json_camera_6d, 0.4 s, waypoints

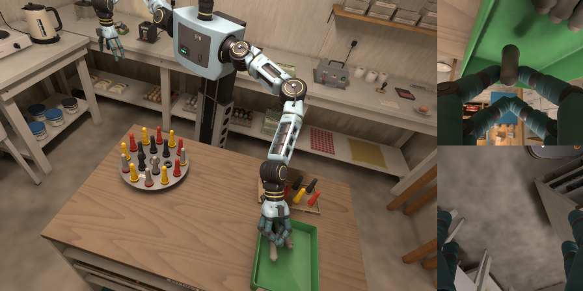R -526 -458 1170, -13 70 70, 76 52 -39, 112, tips 19 -66 131, 19 66 131, -19 66 131, -19 -66 131. L 183 303 760, 4 100 7, 97 -6 24, 10, tips 19 12 130, 19 -14 130, -19 -5 129, -19 5 129. Base. Camera 829, 13 -70 -70
{"right": {"position": [-0.526, -0.458, 1.170], "rotation": [0.643, -0.478, 0.599, 0.756, 0.525, -0.392], "gripper": 0.112, "thumb": [0.019, -0.066, 0.131], "index": [0.019, 0.066, 0.131], "middle": [-0.019, 0.066, 0.131], "ring": [-0.019, -0.066, 0.131]}, "left": {"position": [0.183, 0.303, 0.760], "rotation": [-0.244, -0.056, 0.968, 0.969, -0.060, 0.241], "gripper": 0.010, "thumb": [0.019, 0.012, 0.130], "index": [0.019, -0.014, 0.130], "middle": [-0.019, -0.005, 0.129], "ring": [-0.019, 0.005, 0.129]}, "base": [0.000, 0.000, 0.000]}

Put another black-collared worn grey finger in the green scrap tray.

{"right": {"position": [-0.526, -0.459, 1.170], "rotation": [0.643, -0.477, 0.599, 0.756, 0.524, -0.393], "gripper": 0.112, "thumb": [0.019, -0.066, 0.131], "index": [0.019, 0.066, 0.131], "middle": [-0.019, 0.066, 0.131], "ring": [-0.019, -0.066, 0.131]}, "left": {"position": [0.188, 0.327, 0.773], "rotation": [-0.243, -0.051, 0.969, 0.969, -0.063, 0.240], "gripper": 0.024, "thumb": [0.019, 0.021, 0.130], "index": [0.019, -0.022, 0.131], "middle": [-0.019, -0.015, 0.130], "ring": [-0.019, 0.014, 0.130]}, "base": [0.000, 0.000, 0.000]}
